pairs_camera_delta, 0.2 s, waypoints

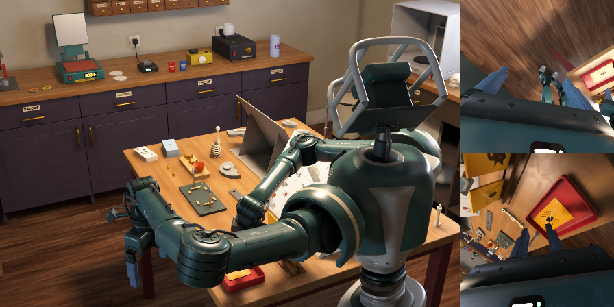R 44 267 1572, -5 57 82, -21 80 -57, 34. L -192 271 1239, 1 90 44, 44 -40 80, 110. Base. Camera 1053, -1 -90 -44

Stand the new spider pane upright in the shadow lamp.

R: position x=+4 y=-29 z=+11 rotation rx=-6.5 ry=+10.2 rz=+7.6 | L: position x=+0 y=+0 z=+0 | base forward=+0 left=+0 turn_left=+0.0
